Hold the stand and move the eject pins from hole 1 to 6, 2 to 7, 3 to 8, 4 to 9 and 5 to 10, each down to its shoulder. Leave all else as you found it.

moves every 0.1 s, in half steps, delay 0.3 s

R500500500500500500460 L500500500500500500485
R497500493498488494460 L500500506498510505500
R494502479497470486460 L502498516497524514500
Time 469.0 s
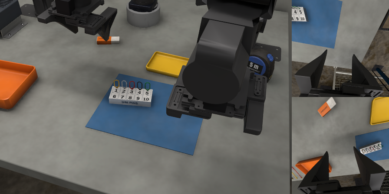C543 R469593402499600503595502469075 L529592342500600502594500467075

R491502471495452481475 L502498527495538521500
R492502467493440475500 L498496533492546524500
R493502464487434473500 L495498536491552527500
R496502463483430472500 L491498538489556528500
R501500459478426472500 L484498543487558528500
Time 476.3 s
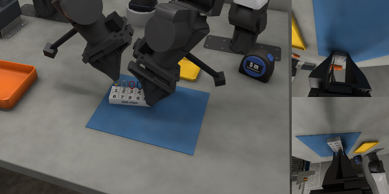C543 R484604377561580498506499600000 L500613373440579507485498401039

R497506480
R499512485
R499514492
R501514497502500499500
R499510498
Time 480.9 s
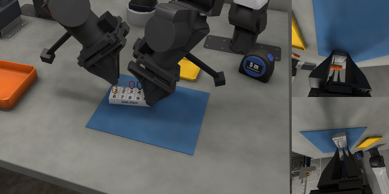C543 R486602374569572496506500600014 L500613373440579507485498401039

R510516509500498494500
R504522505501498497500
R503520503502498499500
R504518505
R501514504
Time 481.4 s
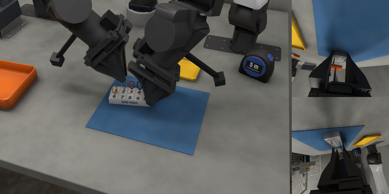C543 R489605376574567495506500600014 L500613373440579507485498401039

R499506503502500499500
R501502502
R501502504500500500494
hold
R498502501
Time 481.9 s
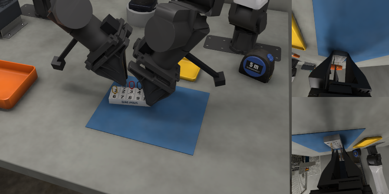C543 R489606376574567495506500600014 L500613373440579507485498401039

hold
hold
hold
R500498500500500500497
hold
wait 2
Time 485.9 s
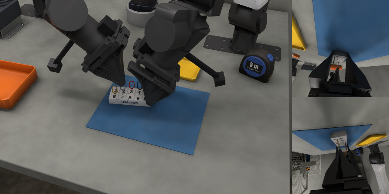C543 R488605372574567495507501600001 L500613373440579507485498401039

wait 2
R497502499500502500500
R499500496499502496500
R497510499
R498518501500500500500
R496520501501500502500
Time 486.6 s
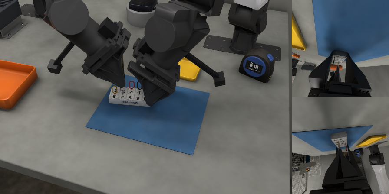C543 R488605371574567495507500600001 L500613372440579507485498401039

R494518500503502503500
hold
hold
R494516500
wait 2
R494518502503500503540
R494518502503500503540
R494516502503502503540
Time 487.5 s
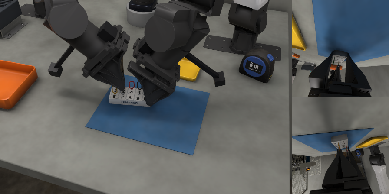C543 R488607371575566495507500600001 L500613372440579507485498401039

R496510501501502502529
hold
hold
R495500498500500500500
R495488498497500499500
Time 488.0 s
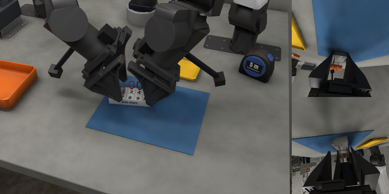C543 R488609372574567496507499600060 L500613372440579507485498401039

R491486499497500497500
R485494501
R479506506
R477514507497500499500
R479516506
R484516504
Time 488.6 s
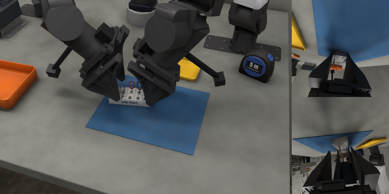C543 R485608372575566495507500600060 L500613372440579507485498401039

R490514502500498500500
R494510500
R496510501
R498510501502500499500
hold
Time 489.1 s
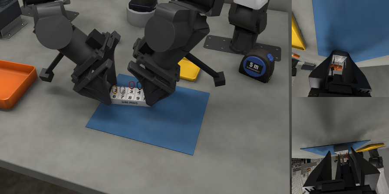C543 R481612373575566495507501600060 L500613373440579507485498401039

R499506503502500499476
hold
hold
R499504498 L502504506502500499500
hold
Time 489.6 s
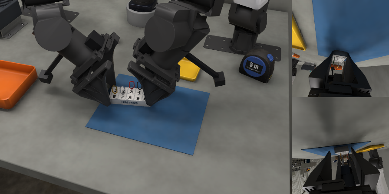C543 R481613373575566495506500600041 L500613372440579507485497401039

R497504497500500500496
hold
hold
L502506506502500499521
hold
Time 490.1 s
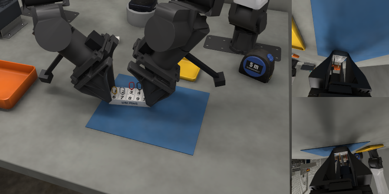C543 R481613373575566495506500600039 L500613372440579507485497401039

hold
hold
L501500504
L498488505501500502500
L494474507500502504500
L488462502500500506500
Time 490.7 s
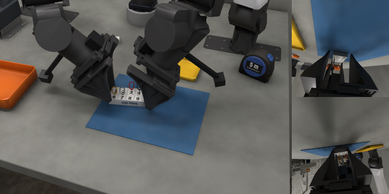C543 R481613373575566495506500600039 L501613372440579506486497401060

L482458505499500509500
L475460512501500515500
L469468519503502518480
L462476523503502520500
L462486523503500520463
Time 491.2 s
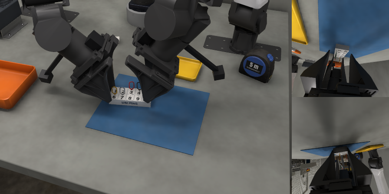C543 R481613373575566495506500600039 L499607373437577507485497401060

L471498520504500516500
L480506514504500511500
L488506509
hold
hold
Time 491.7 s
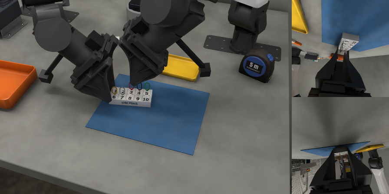C543 R481613373575566495506500600039 L491604377426567509486497401021

hold
L499510503502500499492
L499514503502498499500
L499514503
L498510501
L498508501
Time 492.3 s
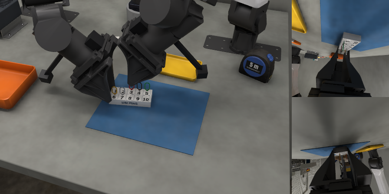C543 R481613373575566495506500600039 L490605377426566508486497401013

hold
L500502500
L499498498500500500494
hold
hold
hold
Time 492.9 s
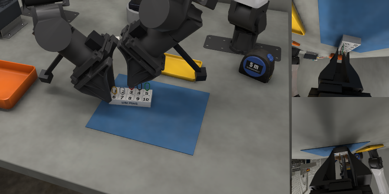C543 R481613373575566495506500600039 L490606377425566508487497401013

hold
hold
L497498499500500500497
hold
hold
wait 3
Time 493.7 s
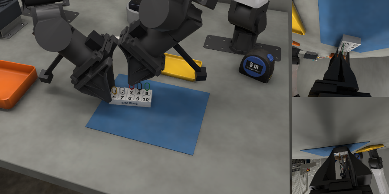C543 R481613373575566495506500600039 L490606377425566508487497401000

L497490499
L497482499499500503500
L497476499
L496472500
L497476493
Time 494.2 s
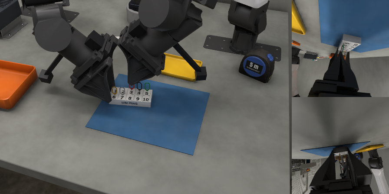C543 R481613373575566495506500600039 L490605377425566508487497401000

L498484488500500500500
L497490482
L498496477
L497502480
L496506484
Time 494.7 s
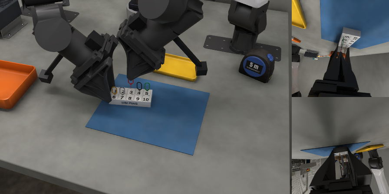C543 R481613373575566495506500600039 L490601375425566508487497401000

L497510493
L500512496
L501510497
L502510499
L503510503502500499500
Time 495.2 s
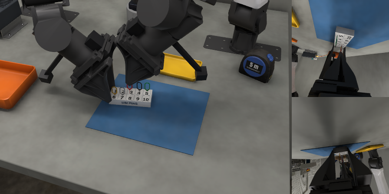C543 R481613373575566495506500600039 L489602372425566507487497401000

L505510502
hold
L503508501501500497500
hold
hold
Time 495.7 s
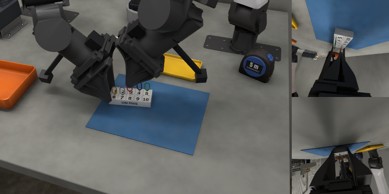C543 R481613373575566495506500600039 L489603372425566507487496401000

L506506498
L506504500
L508504503501498497500
L510504503
L510504505
hold
L503508503501500497500
L498510501
L497510499
L500510500503500497500
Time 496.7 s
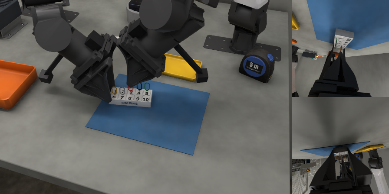C543 R481613373575566495506500600039 L490603373425566508487497401000

hold
L499504503501500497500
hold
hold
L499510503500502500500
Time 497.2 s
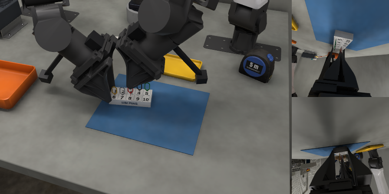C543 R481613373575566495506500600039 L489604373426566508487497401000

L499516503
L501518504
L502514506
L501512508
hold
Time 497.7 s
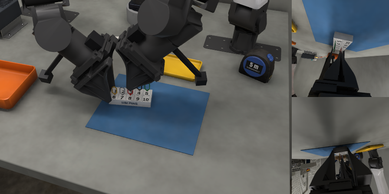C543 R481613373575566495506500600039 L489606372426566508487497401000

hold
L504512505501502497514
hold
hold
hold
L500498504502500499500
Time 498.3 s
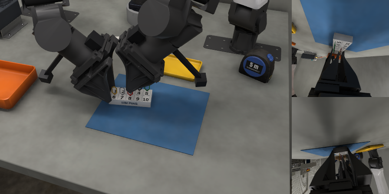C543 R481613373575566495506500600039 L489606372426566508487497401014

L496482501500500500500
L496470500497500499500
L497462499496500500500
L504468505497500497500
L513480512498500494500
L520494518500500494500
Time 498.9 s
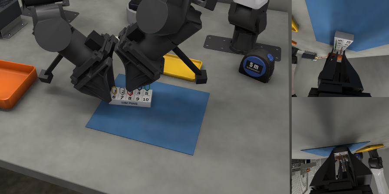C543 R481613373575566495506500600039 L489603373426567508487497401014

L520502518498500494500
L518512514
L512520510499500496500
L507524506
L503522501499500498500
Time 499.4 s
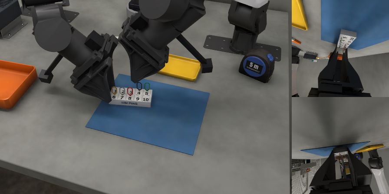C543 R481613373575566495506500600039 L493601376429570507487496401014

L500518500
L500514500
hold
L500504500
L500502500500500500494
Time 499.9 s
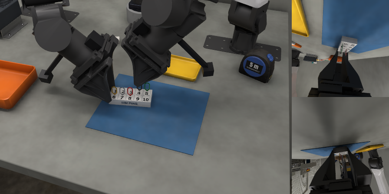C543 R481613373575566495506500600039 L493605377430571507487497401014

hold
hold
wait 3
L500502500499500498497
hold
hold
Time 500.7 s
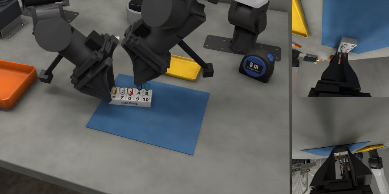C543 R481613373575566495506500600039 L493605376430571507487497401007

L502502499500500500500
hold
hold
L497492503
L496482501
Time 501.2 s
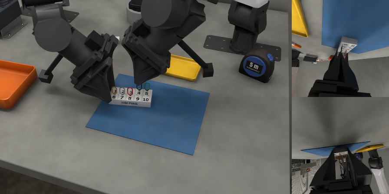C543 R481613373575566495506500600039 L494605376430571507487496401001

L498476501
L497474499498500501500
L498480494
L499486487502500499500
L498494484
